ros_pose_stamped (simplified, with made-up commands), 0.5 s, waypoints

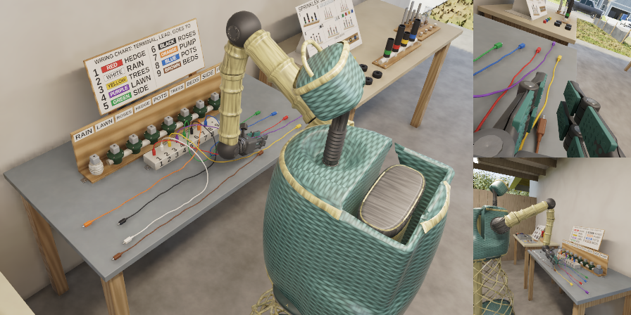R 525 -450 92, -5 -94 -35, -100 5 0, 27. Base. Camera -266 944 1355, 41 -64 -65, -82 -58 5
pose: {position: {x: 0.5252, y: -0.4497, z: 0.0916}, orientation: {x: 0.565, y: -0.596, z: 0.392, w: 0.415}}
gripper: {position: 0.0265}
base: {forward: 0.0000, left: 0.0000, turn_left: 0.000}

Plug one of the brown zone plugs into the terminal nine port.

pose: {position: {x: 0.5210, y: -0.4499, z: 0.0501}, orientation: {x: 0.554, y: -0.591, z: 0.402, w: 0.427}}
base: {forward: 0.0000, left: 0.0001, turn_left: 0.000}
